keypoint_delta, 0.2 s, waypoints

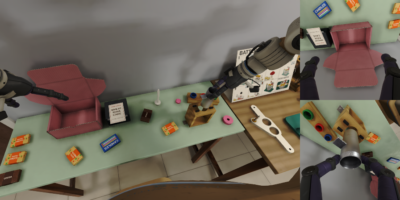R 262 447 386, -32 92 22, -56 0 -83, 36, tips 0 -26 145, 0 27 146. L -351 358 268, -6 94 33, -98 0 -18, 126, tips 0 75 146, 0 -74 147. Base. Camera 691, 0 80 61, 100 0 0

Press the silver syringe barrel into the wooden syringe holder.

R499500499493499489509499513t500534484i500451471 L500500500 B500500500
